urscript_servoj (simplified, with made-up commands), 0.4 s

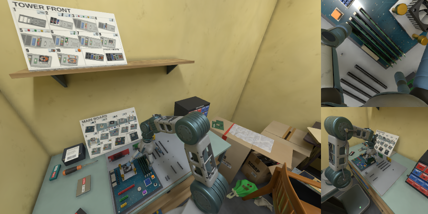R joints 72 -85 18 107 -12 53 22, 466 -26 94, -1 13 -99, 100 2 -1, 122, tips 0 -65 163, 116 0 144, 0 75 161, -115 0 146. Torso joints 590. Base. Camera 19 118 739, 76 -44 -48, -50 -87 0
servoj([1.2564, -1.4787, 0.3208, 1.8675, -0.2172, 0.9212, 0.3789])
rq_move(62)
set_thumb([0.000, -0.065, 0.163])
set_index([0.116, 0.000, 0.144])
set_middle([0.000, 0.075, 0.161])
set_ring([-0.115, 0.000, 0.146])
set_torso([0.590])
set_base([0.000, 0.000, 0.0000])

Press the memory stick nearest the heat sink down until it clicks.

rq_move(255)
set_thumb([0.000, 0.029, 0.143])
set_index([0.026, 0.000, 0.168])
set_middle([0.000, 0.027, 0.168])
set_ring([-0.025, 0.000, 0.168])
set_base([0.000, 0.000, -0.0002])
